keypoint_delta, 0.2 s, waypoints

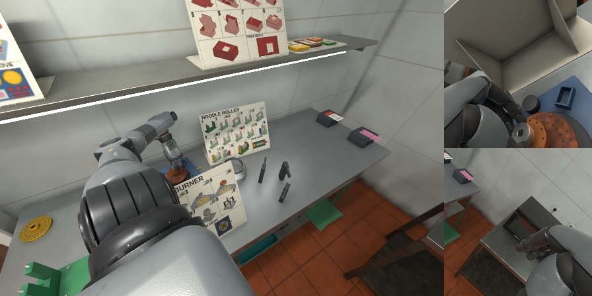R 567 182 -84, 0 100 0, 81 0 58, 96, tips 17 -13 122, 29 106 123, 6 107 125, -18 107 121. L -240 648 565, -2 100 0, -69 -1 72, 18, tips 16 -30 123, 25 -67 125, 6 -63 124, -13 -40 64. Base. Head 54 43. Camera 767, 0 68 73, 100 0 0

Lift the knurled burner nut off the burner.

R500500499500500500500499500t500500500 L498500498508501481497500520t506460480i498525491m500519491r500500497 B500500500
